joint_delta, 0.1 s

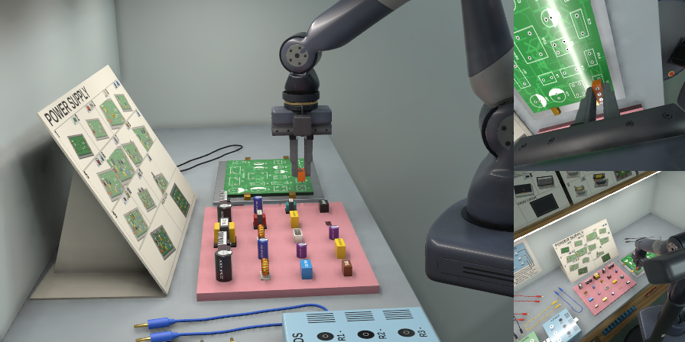R joints -18 24 101 0 54 76, 423 119 53, 1 1 -100, -85 -53 -1, 13. Torso joints 455. Camera -205 1293 453, 50 -81 -29, -85 -52 -3

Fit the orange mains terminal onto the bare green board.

R500506504500491500487
